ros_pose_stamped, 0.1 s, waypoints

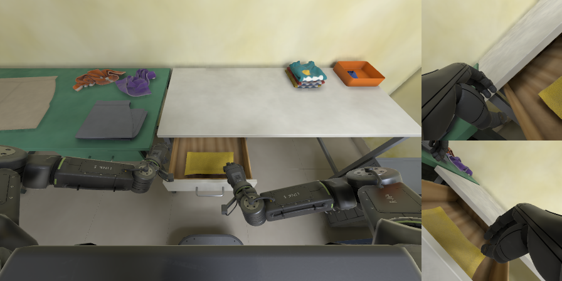R 386 -65 820, 46 13 -88, 84 24 48, 7, tips 12 29 104, 17 49 105, 4 49 105, -11 50 102, -23 51 92. L 470 185 823, 40 -3 -92, -91 8 -40, 34, tips 12 -16 105, 17 -63 105, 3 -62 105, -10 -63 102, -24 -65 92. Base. Head 0 54. Camera 126 0 1410, 58 0 -81, 0 -100 0
right_pose: {position: {x: 0.3865, y: -0.0651, z: 0.8198}, orientation: {x: 0.585, y: 0.773, z: 0.196, w: 0.150}}
right_gripper: {position: 0.0072}
right_thumb: {thumb_x: 0.0121, thumb_y: 0.0295, thumb_z: 0.1039}
right_index: {index_x: 0.0173, index_y: 0.0492, index_z: 0.1050}
right_middle: {middle_x: 0.0038, middle_y: 0.0494, middle_z: 0.1049}
right_ring: {ring_x: -0.0108, ring_y: 0.0498, ring_z: 0.1025}
right_little: {little_x: -0.0233, little_y: 0.0512, little_z: 0.0921}
left_pose: {position: {x: 0.4705, y: 0.1855, z: 0.8233}, orientation: {x: -0.661, y: 0.723, z: -0.149, w: 0.138}}
left_gripper: {position: 0.0339}
left_thumb: {thumb_x: 0.0124, thumb_y: -0.0158, thumb_z: 0.1047}
left_index: {index_x: 0.0173, index_y: -0.0626, index_z: 0.1052}
left_middle: {middle_x: 0.0031, middle_y: -0.0620, middle_z: 0.1055}
left_ring: {ring_x: -0.0104, ring_y: -0.0626, ring_z: 0.1023}
left_little: {little_x: -0.0236, little_y: -0.0647, little_z: 0.0917}
base: {forward: 0.0000, left: 0.0000, turn_left: 0.000}
head: {pan: -0.002, tilt: 0.948}

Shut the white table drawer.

right_pose: {position: {x: 0.3471, y: -0.0420, z: 0.8086}, orientation: {x: 0.554, y: 0.782, z: 0.231, w: 0.168}}
right_gripper: {position: 0.0075}
right_thumb: {thumb_x: 0.0121, thumb_y: 0.0291, thumb_z: 0.1040}
right_index: {index_x: 0.0172, index_y: 0.0493, index_z: 0.1050}
right_ring: {ring_x: -0.0107, ring_y: 0.0493, ring_z: 0.1025}
right_little: {little_x: -0.0232, little_y: 0.0511, little_z: 0.0921}
left_pose: {position: {x: 0.4559, y: 0.1908, z: 0.8209}, orientation: {x: -0.644, y: 0.736, z: -0.156, w: 0.139}}
left_thumb: {thumb_x: 0.0124, thumb_y: -0.0159, thumb_z: 0.1047}
left_index: {index_x: 0.0172, index_y: -0.0626, index_z: 0.1053}
left_middle: {middle_x: 0.0031, middle_y: -0.0632, middle_z: 0.1057}
left_ring: {ring_x: -0.0103, ring_y: -0.0627, ring_z: 0.1023}
left_little: {little_x: -0.0232, little_y: -0.0640, little_z: 0.0924}
base: {forward: -0.0007, left: 0.0000, turn_left: 0.000}
head: {pan: 0.001, tilt: 0.943}
